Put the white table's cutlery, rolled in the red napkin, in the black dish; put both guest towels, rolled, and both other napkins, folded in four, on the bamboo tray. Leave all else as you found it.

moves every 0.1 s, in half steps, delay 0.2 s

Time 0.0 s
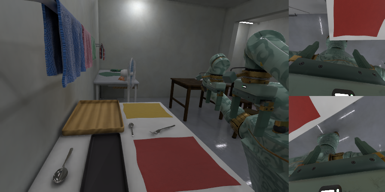C516 R591561436501600500503500600110e608545495 L577548353500600500503500600110e579528289

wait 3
Re499498502 Le498498499
hold
Re501494503 L503500499e495496497
Re503494504 Le496496495
R503500499e504492505 Le496494495
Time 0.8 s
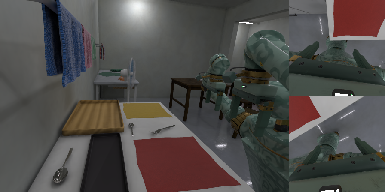C516 R591562436501600500503500600110e608544496 L577549353500600500503500600110e578528289

Re504492505 L500502500e496494495
Re506488506 Le497492494
R500500500e508488507 Le498490495
Re511486506 Le498490495
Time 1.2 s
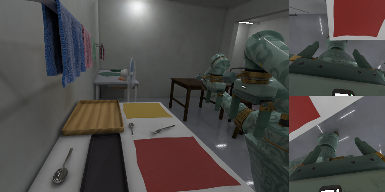C516 R591562436501600500503500600110e609542497 L577549353500600500503500600110e578526288

Re511484506 Le498490495
Re511482506 Le499488493
Re514480508 L503500499e501486494
Re515478506 Le501486494
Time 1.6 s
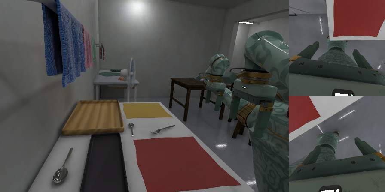C516 R591562436501600500503500600110e611538498 L576549353500600500503500600110e578523286

Re515478506 Le504486493
Re516476504 Le506484494
R503500499e516478504 Le506486494
Re511480504 L503500499e505488496
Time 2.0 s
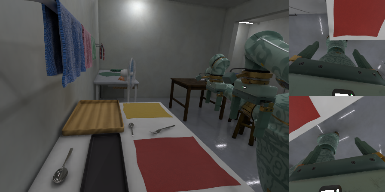C516 R591562436501600500503500600110e614533499 L577549353500600500503500600110e578520285

Re511478504 Le505486496
R502498501e516474504 Le507482495
Re516472504 Le507482495
Re515472501 Le509482496
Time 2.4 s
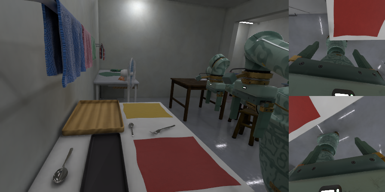C516 R591562436501600500503500600110e617528500 L577549353500600500503500600110e580517284

Re512474502 Le509484496
Re512474502 Le509482496
Re513470500 Le511480497
Re513470500 Le510480499
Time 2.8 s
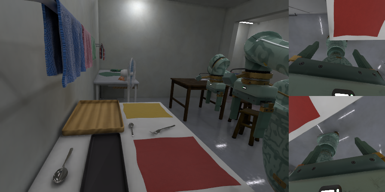C516 R591562436501600500503500600110e620522500 L577549353500600500503500600110e582513283

Re512472500 L503500499e509484496
Re509474500 Le508484498
Re507476499 Le508484498
R502496501e507478499 Le508486498
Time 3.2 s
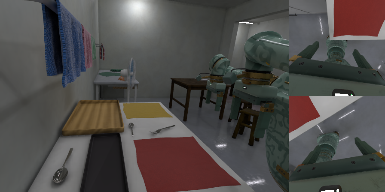C516 R591562436501600500503500600110e623516500 L577549353500600500503500600110e584509282

R502496501e507478499 Le507486499
Re505482498 L503498499e507486499
Le505490498
Re503486499 Le504490500
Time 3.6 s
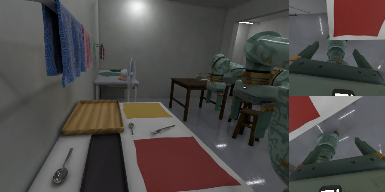C516 R591562436501600500503500600110e624512500 L577549353500600500503500600110e585506282

Re503488499 Le504492502
hold
R503496499 L503496499
hold
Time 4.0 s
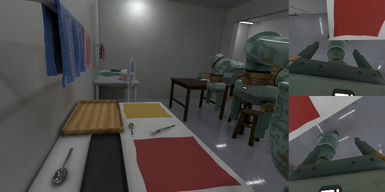C516 R591562436501600500503500600110e625510500 L577549353500600500503500600110e586505281

L500496500
hold
hold
hold
hold
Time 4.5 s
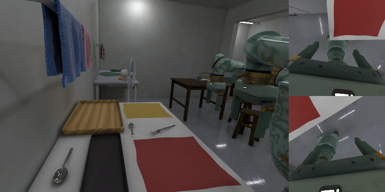C516 R591561436501600500503500600110e625510500 L577548353500600500503500600110e586505281

B501499500
B503497500
B505494500
R499500502 B507490500
B510487500
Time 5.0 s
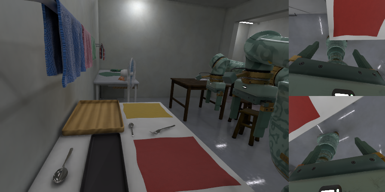C516 R590561437501600500503500600110e624510501 L576548354500600501503499600110e585505283

B513484500
B515482500
B517479500
B519477500
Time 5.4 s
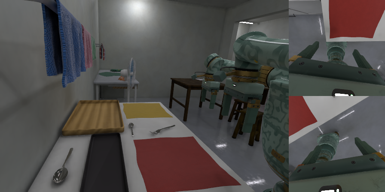C516 R585561444501600500503500600110e619510508 L571548361500600501503499600110e580505289

B521474500
B523472500
B524470500
B525469500
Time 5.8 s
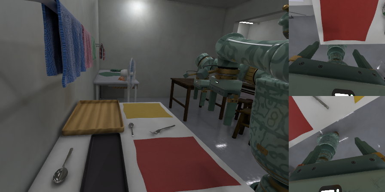C516 R576561455501600500503500600110e610510520 L562548372500600501503499600110e571505301

B526468500
B527467500
B528466500
B527466500
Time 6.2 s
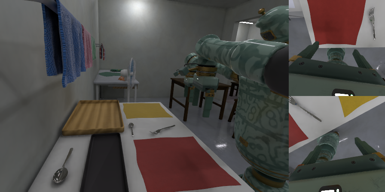C516 R565561470501600500503500600110e599510534 L551548386500600501503499600110e560505315

B527466500
B527466501
B527467501
B527467500
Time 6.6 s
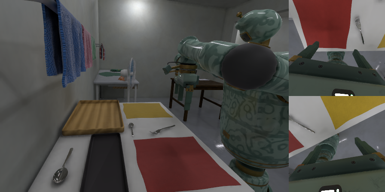C516 R553561485501600500503500600110e587510549 L539548402500600500503500600110e548505330

B525469500
B524471500
B522472500
B521474500
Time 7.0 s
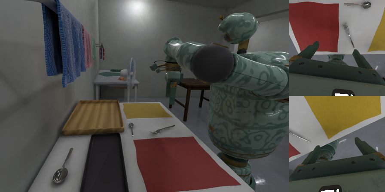C516 R542562499501600500503500600110e576510563 L528548416500600500503500600110e537505344

B519476500
B517479500
B515481500
B513484500
